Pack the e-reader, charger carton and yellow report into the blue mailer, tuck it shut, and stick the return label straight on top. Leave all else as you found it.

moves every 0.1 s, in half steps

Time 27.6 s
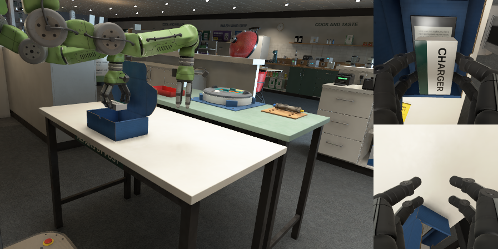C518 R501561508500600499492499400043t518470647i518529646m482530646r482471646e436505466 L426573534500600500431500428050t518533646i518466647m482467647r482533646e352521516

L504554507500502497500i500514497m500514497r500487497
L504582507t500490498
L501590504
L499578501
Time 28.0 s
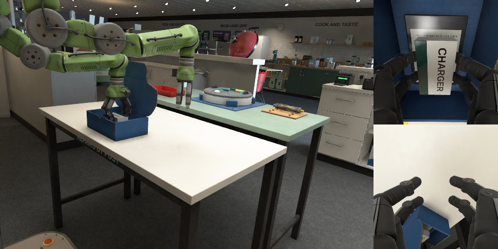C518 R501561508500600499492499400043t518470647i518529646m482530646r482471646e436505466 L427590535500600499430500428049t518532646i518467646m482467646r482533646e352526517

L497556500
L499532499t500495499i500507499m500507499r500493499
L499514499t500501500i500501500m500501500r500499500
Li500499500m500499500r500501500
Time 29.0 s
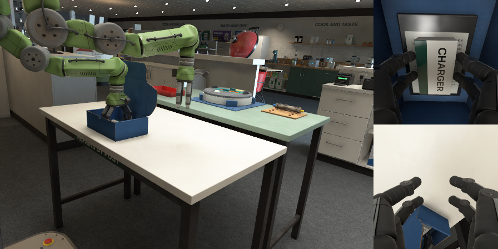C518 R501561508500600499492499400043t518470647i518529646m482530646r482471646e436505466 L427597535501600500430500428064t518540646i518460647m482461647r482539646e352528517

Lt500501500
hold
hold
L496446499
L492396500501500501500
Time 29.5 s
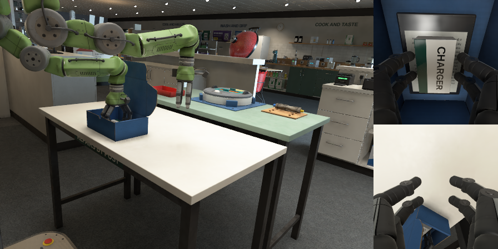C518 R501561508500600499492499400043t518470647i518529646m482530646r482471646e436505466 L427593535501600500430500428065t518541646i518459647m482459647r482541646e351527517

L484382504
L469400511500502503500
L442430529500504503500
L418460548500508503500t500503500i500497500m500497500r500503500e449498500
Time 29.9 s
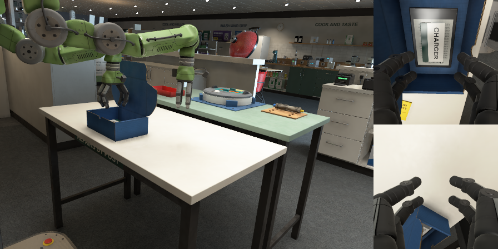C518 R501561508500600500492500400043t518470647i518529646m482530646r482471646e436505466 L421572538500600501429501429065t518541646i518459647m482459647r482541646e347521516

L399484558499510501500t500508500i500492500m500492500r500508500e436508495
L391494563499510501500t500513500i500487500m500486500r500514500e434510490
L388500566500508503500t500516500i500483500m500483500r500517500e439508484
Re501498501 L391500569501510501500t500516500i500482500m500482500r500518500e452510483
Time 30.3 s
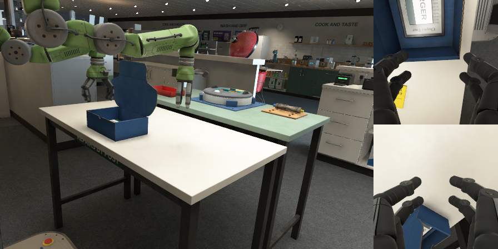C518 R501561508500600500492500400043t518470647i518529646m482530646r482471646e436505467 L399570551500600500424500435090t518554647i518447647m482447647r482553647e333523514

L401498579501510501500t500514500i500486500m500486500r500514500
L409500587501510501500t500509500
L418500596501510501500
L425500600501510501500t500501500
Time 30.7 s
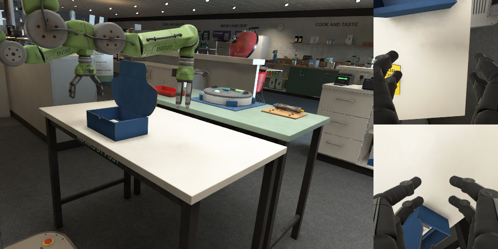C518 R501561508500600500492500400043t518470647i518529646m482530646r482471646e436505467 L380570569501600500420500440118t518568647i518433647m482433647r482567647e329525513

L446500604501510501500t500499500
L471500605501510501500t500499500
L511502602501510501500
L546504601501510501500
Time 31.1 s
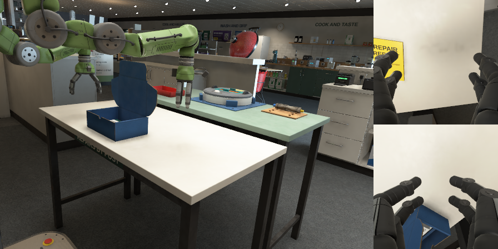C518 R501561508500600500492500400043t518470647i518529646m482530646r482471646e436505467 L375571590500600499416500446118t518567647i518433647m482433647r482567647e336525526

L569504601503510500500
L577504598503510500500
L577506595503510500500
L573512588504510499500
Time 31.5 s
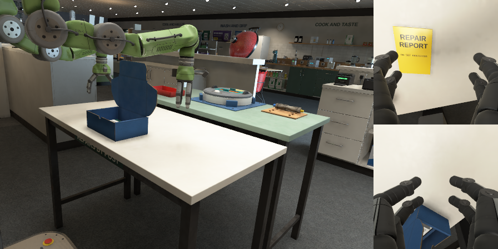C518 R501561508500600499492499400043t518470647i518529646m482530646r482471646e436505466 L390573611499600499412498453118t518567647i518433647m482433647r482567647e350519547

L558534570
L538558547503504497500
L517584523
L504594507
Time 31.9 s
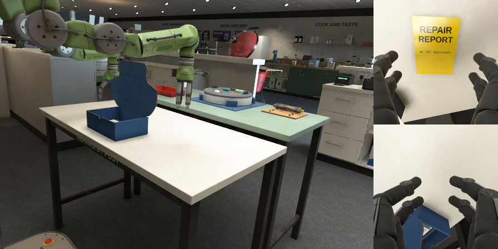C518 R501561508500600499492499400043t518470647i518529646m482530646r482471646e436505466 L399585622499600499410499456118t518567647i518433647m482433647r482567647e357516558

L499566499
hold
L499500499503502500500
L499498499
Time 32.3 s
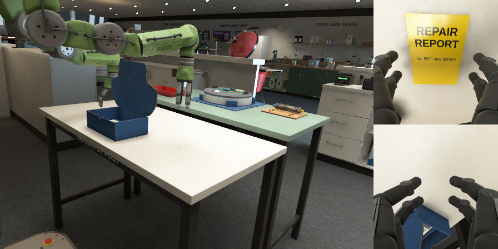C518 R501561508500600499492499400043t518470647i518529646m482530646r482471646e436505466 L399593623500600500410500456118t518567647i518433647m482433647r482567647e358517558

hold
L499502499r500499500e503484506
L499510499t500496501i500506502m500506502r500494502e503484506
L499520499500498497500t500499500i500501500m500501500r500499500e503492506
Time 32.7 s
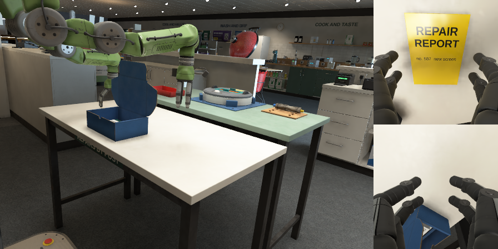C518 R501561508500600499492499400043t518470647i518529646m482530646r482471646e436504466 L399594623500600500410500456116t518566647i518434647m482434647r482566647e358516559

Re503500503 L497534497t500497501i500505501m500505501r500495501e504504507
L497536497t500498500
L497524497t500501499i500498499m500498499r500502499
Lt500502499
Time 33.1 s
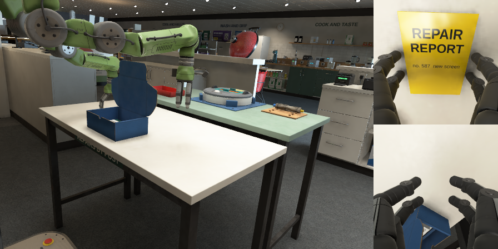C518 R501561508500600499492499400043t518470647i518529646m482530646r482471646e436504466 L399601623500600500410500456110t518563647i518437648m482437648r482563647e358516560

hold
Lt500497500i500501499m500501499r500498499
L499498499t500493500i500504500m500504500r500495500
Li500505500m500505500r500494500
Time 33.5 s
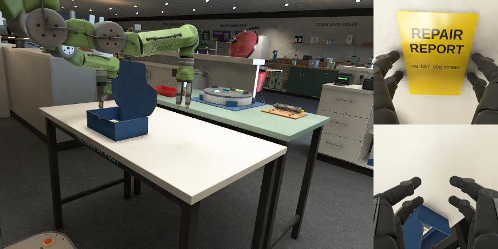C518 R501561508500600499492499400043t518470647i518529646m482530646r482471646e436504466 L399601622500600500410500456110t518562647i518437647m482436647r482563646e358516560

Li500505500m500505500r500494500
Li500505500m500505500
Li500504500m500504500
Lt500498500i500501500
Lt500500501i500503501m500503501r500495501
Lt500498501i500506501m500506501r500492501
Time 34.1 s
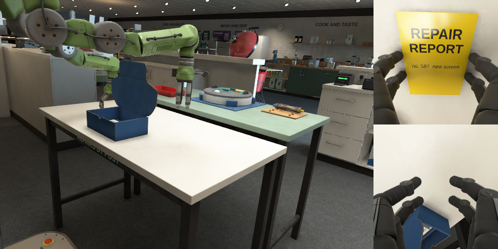C518 R501561508500600499492499400043t518470647i518529646m482530646r482471646e436504466 L399601623500600500410500456101t518559647i518441647m482442647r482558646e358516560

L499502499
L499506499
hold
L497506497
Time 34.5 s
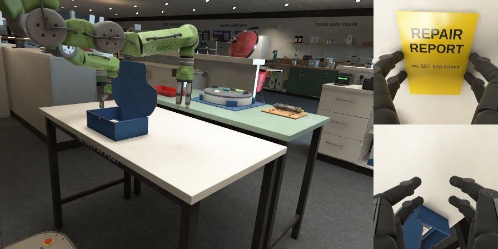C518 R501561508500600500492500400043t518470647i518529646m482530646r482471646e436504466 L399601623500600500410501456100t518559647i518442647m482443647r482558646e359516560

hold
hold
L492506483500516500500
L485506467500530500500
L480506457500536500500
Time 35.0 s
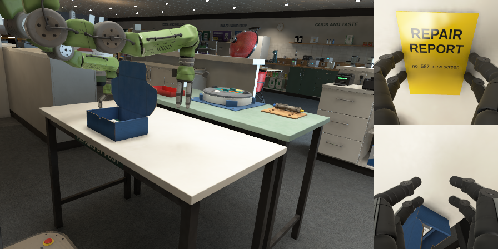C518 R501561508500600499492499400043t518470647i518529646m482530646r482471646e436504466 L398601619500600500405501468100t518559647i518442647m482442647r482558646e357519557

L479506456500538500500
L480508457499538501500
L482508459499538501500
L482508459500538500500
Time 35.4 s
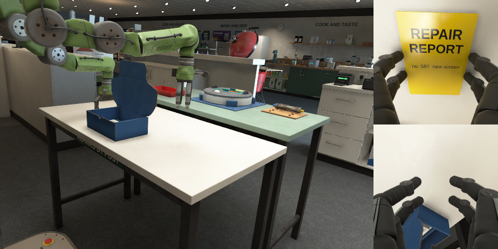C518 R501561508500600499492499400043t518470647i518529646m482530646r482471646e436504466 L394601611500600501400500495100t518559647i518442647m482442647r482557646e352524549

L480508457500540500500
L480508457499540501500
L479508459499538501500
L479508459499538501500
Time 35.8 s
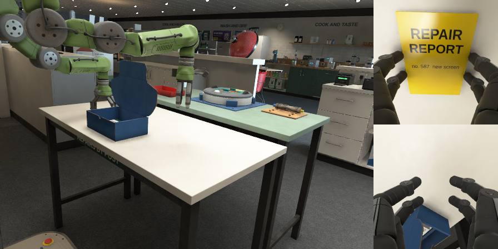C518 R501561508500600499492499400043t518470647i518529646m482530646r482471646e436504466 L391601604501600501403500522101t518559647i518442647m482442647r482557646e348528541

L479508459499538501500
L480508457499538501500
L482508459499538501500
L482508459499538501500
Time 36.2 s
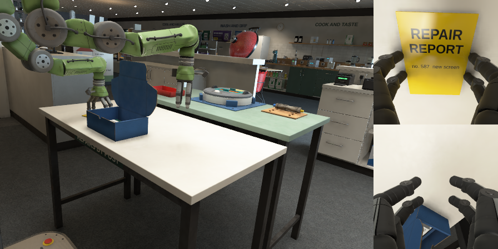C518 R501561508500600499492499400043t518470647i518529646m482530646r482471646e436504466 L388601596501600500412500548101t518559647i518442647m482442647r482557646e343531534

L480508457499538501500
L480508457499538501500
L480508460499536501500
L486508474500524500500
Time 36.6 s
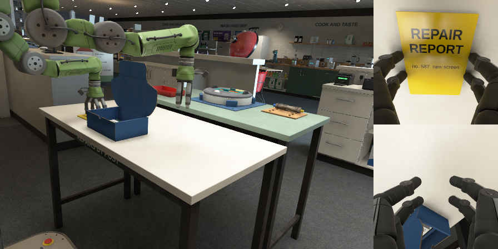C518 R501561508500600499492499400043t518470647i518529646m482530646r482471646e436504466 L385601589501600500427500568101t518559647i518442647m482442647r482557646e339533527

hold
hold
hold
B496500500
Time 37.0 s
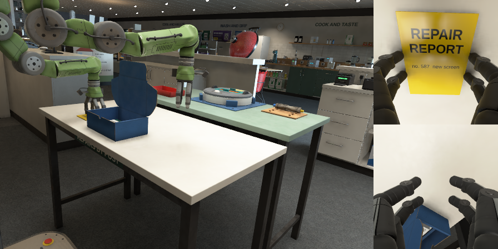C518 R501561508500600499492499400043t518470647i518529646m482530646r482471646e436504466 L384601589501600500428500570101t518559647i518442647m482442647r482557646e338534526

B484499500
B468499501
B455498501
B447498501
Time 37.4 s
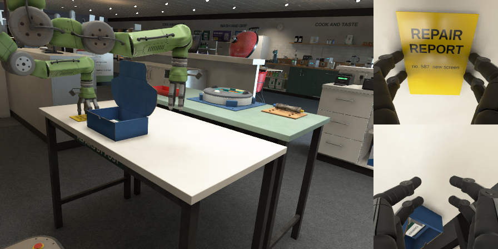C518 R492562498500600499492499400043t518470647i518529646m482530646r482471646e428504458 L375601579501600500428500570101t518559647i518442647m482442647r482557646e330533517

B446498501
B452499501
L503508503 B465499501
B482499501
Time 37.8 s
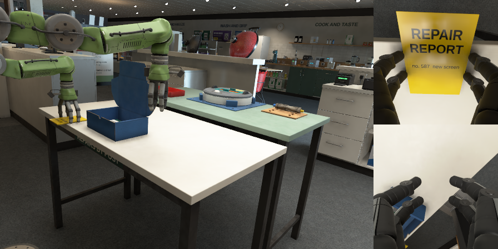C518 R477560483501600500492500400043t518470647i518529646m482530646r482471646e415504444 L360601563501600501428500569100t518559647i518443647m482443647r482557646e316534503

Lm500504501r500494501
hold
hold
hold
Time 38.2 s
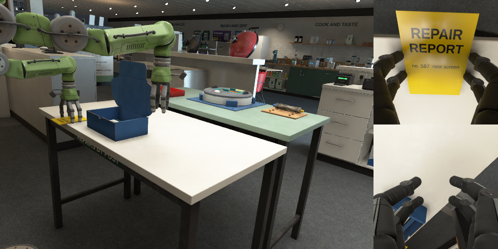C518 R480562486500600499493499400043t518470647i518529646m482530646r482471646e414504443 L362601565501600500428500569101t519559647i518442647m482442647r482557646e316533502

hold
hold
hold
hold
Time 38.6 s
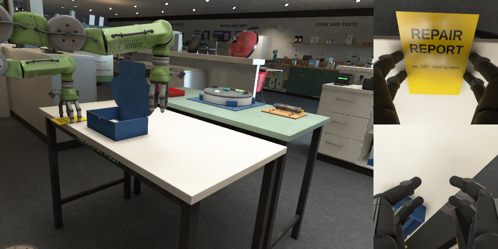C518 R479561484500600500492500400043t518470647i518529646m482530646r482471646e414504443 L362601564501600501428500569100t518559647i518442647m482442647r482557646e316534502

hold
hold
L493500493
L487502487
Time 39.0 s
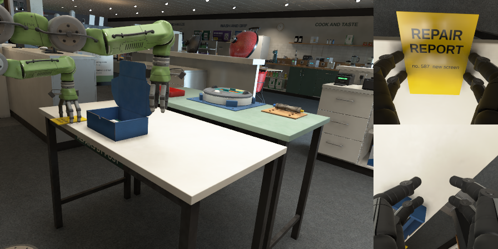C518 R479561485500600499493499400043t518470647i518529646m482530646r482471646e414504443 L361601564501600500428500569100t518559647i518443647m482443647r482557646e315534501

L485506484
L483506483500500503500t500499500i500503501m500503500r500496501
L487506487i500501500m500501500r500499500
Lt500501500i500499500m500499500r500501500
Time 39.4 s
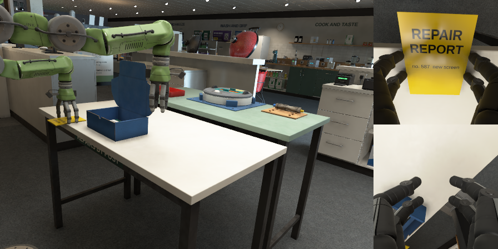C518 R479561485500600500493500400043t518470647i518529646m482530646r482471646e414504443 L359601562500600501428500569101t518559647i518442647m482442647r482557646e314534499

L493506496i500499500r500501500
Lt500502500i500498500m500498500r500502500
Lt500503500i500497500m500498500r500502500
Lt500506500i500494500m500494500r500507500
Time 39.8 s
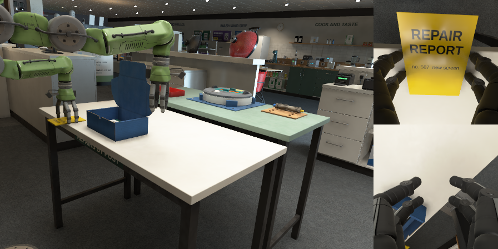C518 R479561485500600499493499400043t518470647i518529646m482530646r482471646e414504443 L359601562500600500428500569106t518562647i518440647m482440647r482560646e314534499

Lt500506500i500491500m500490500r500508500
Li500491500m500490500
Lt500503499i500493499m500493499
Lm500496499
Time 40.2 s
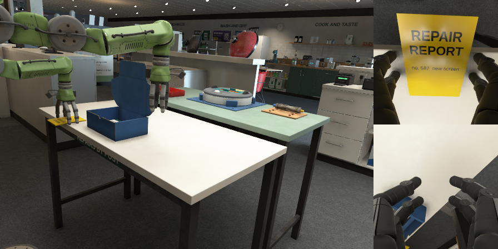C518 R479561485500600499493499400043t518470647i518529646m482530646r482471646e414504443 L359601562500600500428500569121t518567647i518430646m482430646r482567646e314534499

Li500498500
L497500497m500499500
L497488497i500501500m500501500
L496476496t500499501i500502501
